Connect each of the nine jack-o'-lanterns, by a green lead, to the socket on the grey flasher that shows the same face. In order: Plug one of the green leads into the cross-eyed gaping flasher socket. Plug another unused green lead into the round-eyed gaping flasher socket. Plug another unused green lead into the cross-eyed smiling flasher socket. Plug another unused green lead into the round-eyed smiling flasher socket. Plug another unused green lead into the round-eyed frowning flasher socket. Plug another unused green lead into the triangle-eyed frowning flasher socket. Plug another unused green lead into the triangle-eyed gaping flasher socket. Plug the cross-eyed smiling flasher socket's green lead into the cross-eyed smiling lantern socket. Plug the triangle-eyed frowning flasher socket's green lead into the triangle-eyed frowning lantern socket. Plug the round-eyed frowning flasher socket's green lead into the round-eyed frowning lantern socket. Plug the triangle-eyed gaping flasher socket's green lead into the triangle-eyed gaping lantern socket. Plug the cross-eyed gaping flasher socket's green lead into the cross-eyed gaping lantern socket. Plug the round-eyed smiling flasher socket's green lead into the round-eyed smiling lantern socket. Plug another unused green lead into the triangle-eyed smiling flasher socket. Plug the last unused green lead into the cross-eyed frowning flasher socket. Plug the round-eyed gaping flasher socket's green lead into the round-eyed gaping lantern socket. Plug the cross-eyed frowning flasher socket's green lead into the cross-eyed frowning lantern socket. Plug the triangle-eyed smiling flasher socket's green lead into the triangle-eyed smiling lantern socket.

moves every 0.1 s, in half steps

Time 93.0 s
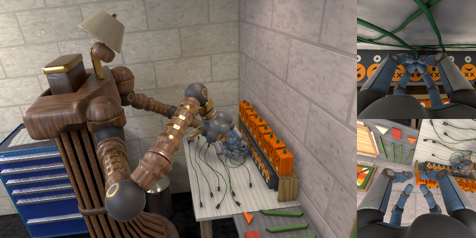C526 R536640467542590513539469587035t500472679i527500678m500527678r473500678e449618382 L586731593579561509449556565005t500517676i518498677m503492672r492503672e471691672

Lt499484490i476509485m497515490r515497490
Lt499483489i475509484m497515489r516497489
L506500504t499484490r515497489
L509500505t499484490
L515502505
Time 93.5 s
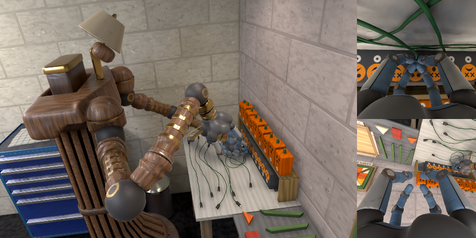C526 R536640467542590513539469587035t500472679i527500678m500527678r473500678e449618383 L587731593579561509449556565003t500516676i518497677m504493671r494503672e471691672

L522502506
L523502508
Lt500484491i474502484
hold
hold
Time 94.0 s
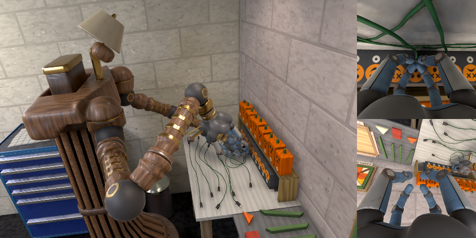C526 R536640467542590513539469587035t500472679i527500678m500527678r473500678e449618383 L588732593578562508449556565003t500516676i518497676m504493671r494503672e472691672

L507498506
L500496504
L496496501
L492496501
hold
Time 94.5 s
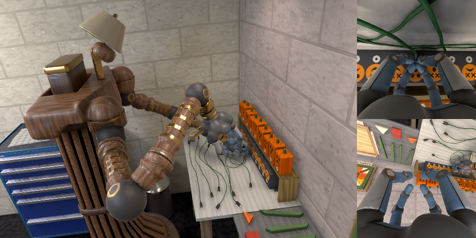C526 R537640467542590513539469587035t500472679i527500678m500527678r473500678e449618382 L587731593579561509449556565003t500516676i517496677m503493671r494503672e471692672

hold
L498498501t500488493i480504488m497512493r512498492
L501498502t500496498i493501497m499504498r504499498
Lt500501500i501500500m500499500r499500500
Lt500501500i501500500
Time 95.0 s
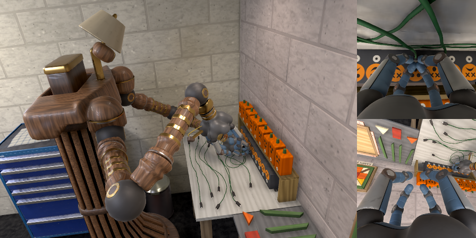C526 R536640467542590513539469587035t500472679i527500678m500527678r473500678e448618382 L587731593579561509450556565006t500518677i520495678m503491672r492503673e471692672

L496496501t500501499i501500499m500498499r499500499
L492492501t500502499i501500499m500498499r498500499
L486484501t500506499i504501499m499493501r492499501
L478474500t500507501i506503500m498489504r487498504e502490510
L468464496498506501500t500506502i506504501m497487505r486498505
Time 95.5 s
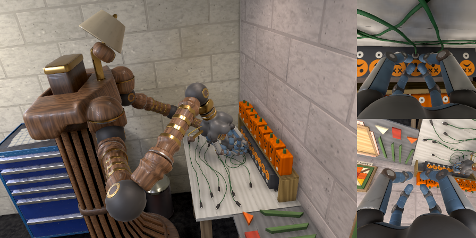C526 R536640467542590513539469587035t500472679i527500678m500527678r473500678e448618382 L584727592579561508450556566022t500524677i524497677m502483674r483502674e471691673

L458458491498512501500i504503502m498489505r489498505
L450462488500522500500t500502501
L448468482500532500500t500501501i501501501m499496502r496499502
L450474477499536503500e475462551
L452480472499538503500e482458546
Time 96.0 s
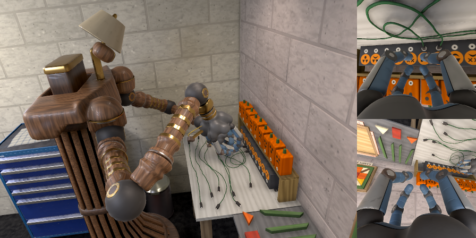C526 R536640467542590513539469587035t500472679i527500678m500527678r473500678e448618382 L570718586578561487468556576033t500527679i527500679m500474678r474500678e465685684

L459484462498538501500m500499501e491458536
L466488453499538503500
L474492446499538503500
L481496443499538503500
L488498442498540501500
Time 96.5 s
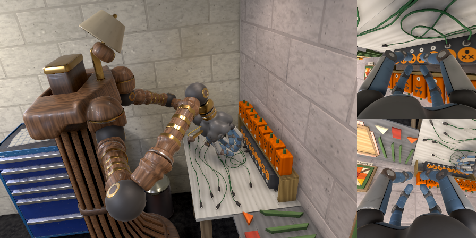C526 R536640467542590513539469587035t500472679i527500678m500527678r473500678e448618382 L563716571568562461496556583034t500527679i527500679m500473679r473500678e466673691

L491500441498540501500
L495500439501538502500
L497502439501538502500e562418484
L500502440499540503500
L502502441499538503500
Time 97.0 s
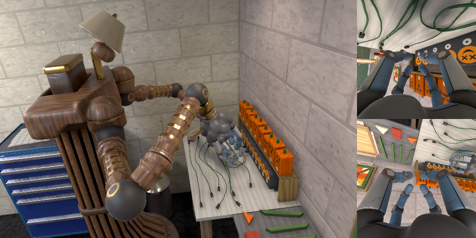C526 R536640467542590513539469587035t500472679i527500678m500527678r473500678e448618382 L561717553548563440525556579034t500527679i527500679m500473679r473500678e480654688

L503502443498536501500
L504502445500536500500
L505502459501528502500
L507500474500516500500
Re505500502 L501502482500512500500e538428448
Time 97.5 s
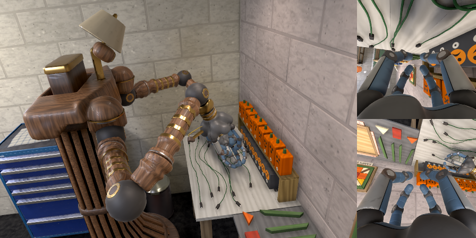C526 R536640467542590513539469587035t500472679i527500678m500527678r473500678e448618382 L562719541532564430543556570034t500527679i527500679m500473679r473500678e496629675

L498504484499512503500e537420442
L507500486500510500500e530436447
L509500486501508497500e516494474
L503500480502510499500e501560504
L504508479501516502500e494608513
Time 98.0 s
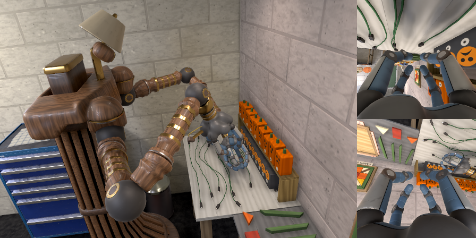C526 R536640467542590513539469587035t500472679i527500678m500527678r473500678e448618382 L564719535524564427550556566034t500527679i527500679m500473679r473500678e502622667

L512508471500522500500e494618502
L516510465500526500500e504612477
L525512464500528500500e508598460
L527518465500528500500e513590445
L528518474500524500500e515568440
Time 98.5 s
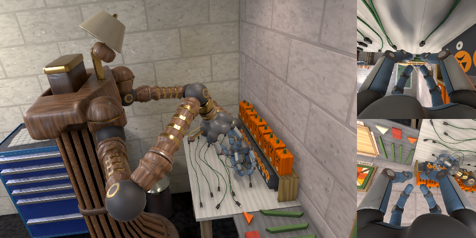C526 R536640467542590513539469587035t500472679i527500678m500527678r473500678e448618382 L570724526504565424565556551034t500527679i527500679m500473679r473500678e503649660

L525516481500520500500e516546442
L523512487499514498500e513530452
L520512490499508498500
L511506496
hold
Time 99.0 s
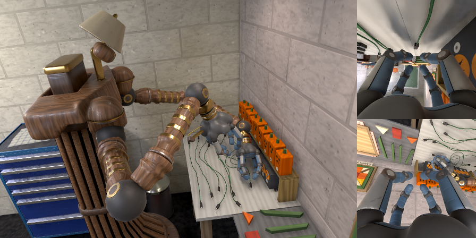C526 R536640467542590513539469587035t500472679i527500678m500527678r473500678e448618382 L575727523496564423570557544034t500527679i527500679m500473679r473500678e505657649

hold
hold
hold
L497512497
L497524493
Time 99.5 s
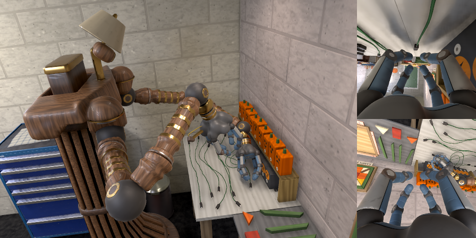C526 R536640467542590513539469587035t500472679i527500678m500527678r473500678e448618382 L575729522497564424570556545034t500527679i527500679m500473679r473500678e505658649

L496530491
L495530493
L497526497e500514485
L498520501t500497500i497500500m500503500r502500501
L499512503t500492500i492500500m500509500r507500501
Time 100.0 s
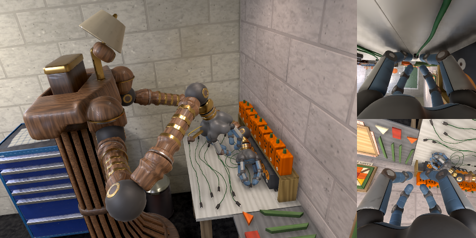C526 R536640467542590513539469587035t500472679i527500678m500527678r473500678e448618382 L575736521497564423570556545029t500523678i525499678m500474679r474500679e505662646

L496510501t500495501i494501500m500506500r506500500
L496508500t500494498i489502495m500513494r513500494
L496506500t500489493i480502488m500521487r521500487
L496506500t500485489i473503482m500526482r526500482
Lt500487491i475505484m500518487r518500487
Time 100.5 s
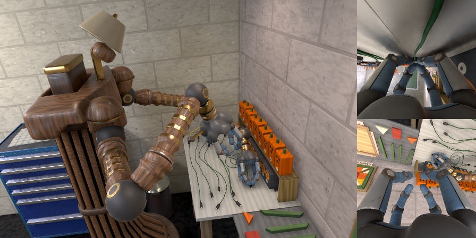C526 R536640467542590513539469587035t500472679i527500678m500527678r473500678e448618382 L575738521497564424570556545004t500514675i517494676m502491672r491502671e505663645

Lt500487492i476508485m499516489r515498490
Lt500487493m498515490r514498491
Li477509485
hold
hold
L494486502
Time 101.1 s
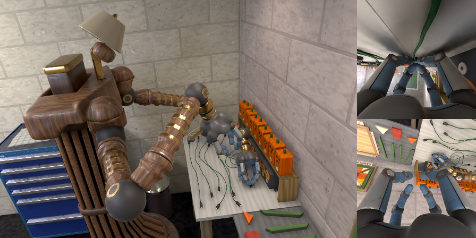C526 R536640467542590513539469587035t500472679i527500678m500527678r473500678e448618382 L575737521497564424570556545003t500515675i516494676m502492671r492502671e505663645

L492472501
L490458502500492500500t500489493i480510487m498512493r511498493e504468520
L486448501500482500500t500493496i485511491m498507497r506498497e503452533
L484436504497474499500e502432542
L483430507497470499500m498507496e502412542
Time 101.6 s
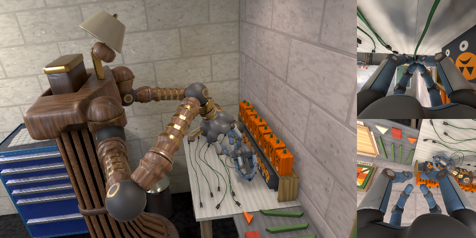C526 R536640467542590513539469587035t500472679i527500678m500527678r473500678e448618382 L572724521509564424562556555004t500516676i517496676m502492672r491503672e505651654

L480438510497470499500t500490495i483511490m498508495r509497495e501414534
L481448512497474499500t500488493i480511488m498511493r511497493e502418521
L484454515498476501500t500490494i483511490m498508495r509497495e500416515
L488462520498480501500t500488493i480511488m498511493r511497493e497424510
L487472520500484500500t500485491i478511485m498513491r513497490e495442509
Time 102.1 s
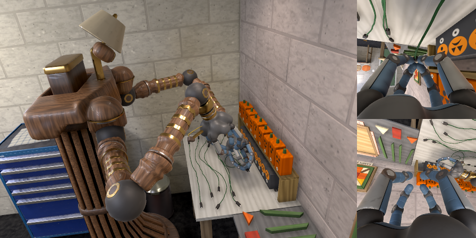C526 R536640467542590513539469587035t500472679i527500678m500527678r473500678e448618382 L569711525527563427549557567004t500516676i517496677m502493672r491503672e505624660

L485478521500486500500t500490494i485511490m498506495r507497495e491474516
L483478522498486501500i485511491m498506496
L484478530498482501500
L481488549500474500500t500489494i483511490m498508496r508497495
L484490562499466498500i484512490m498507495
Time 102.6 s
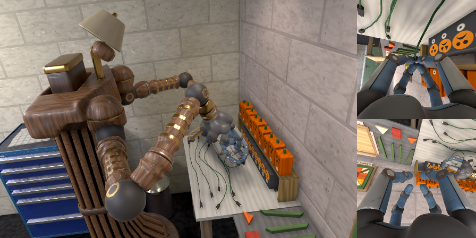C526 R536640467542590513539469587035t500472679i527500678m500527678r473500678e448618382 L566706535541563434534557575004t500516676i517496677m502493672r491503672e498632672

L487500570499464496500t500487492i481512488m498510493r510497493
L488512574499464496500t500485490i478511485m498513491r513497491
L492522572499464496500t500483489i476511484m498514490r515497490e442600534
L496530566499462496500r514497490e448596521
L499538563499462498500t500485491
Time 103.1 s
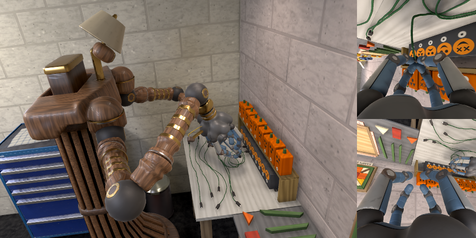C526 R536640467542590513539469587035t500472679i527500678m500527678r473500678e448618382 L565711555563560451508558581003t500516676i517496676m502493671r492503671e481660685

L500542560499464498500
L504548559501464497500
L507550555501462497500
L514550552501462497500
L523550547501464497500i477512485
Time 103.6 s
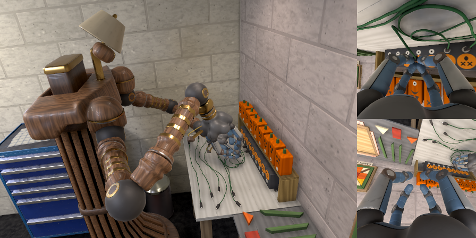C526 R536640467542590513539469587035t500472679i527500678m500527678r473500678e448618382 L569723571578558476481559579003t500516676i517496676m502493671r492503671e468683683

L530544538501468497500e495550461
L534536525502472499500e507536458
L535528516502476499500e517528457
L534520510502482499500
L532514504502490499500
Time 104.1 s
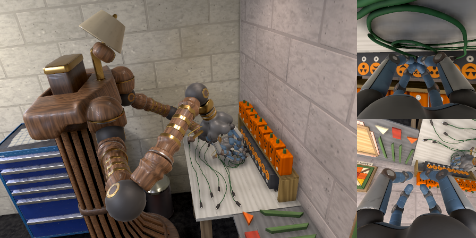C526 R536640467542590513539469587035t500472679i527500678m500527678r473500678e448618382 L579731578582557494464558573003t500516676i517496676m502493671r492503671e469693673

L524508501t500487492i480513487m498511493r511497493
Lt500490495i482504490m498507496r507497496
Li483504490m498506496
hold
Lm498508496
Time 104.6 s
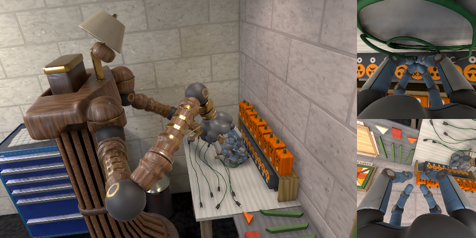C526 R536640467542590513539469587035t500472679i527500678m500527678r473500678e448618382 L582732578582557495464558573004t500516676i517495677m502492672r492503672e471693671

hold
hold
hold
L508496503499492503500
L519494505500486504500
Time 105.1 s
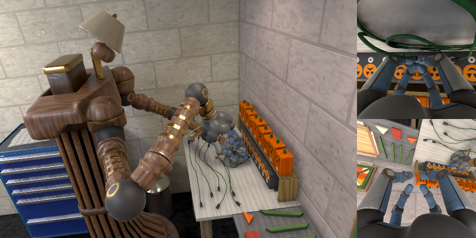C526 R536640467542590513539469587035t500472679i527500678m500527678r473500678e448618382 L583732578581558498460558571004t500516677i517495677m502492672r491503672e472693670

L519496503500490504500
L512498502
L510498503
L510500503
L510500504t500488494i481505489m498510494r510497495
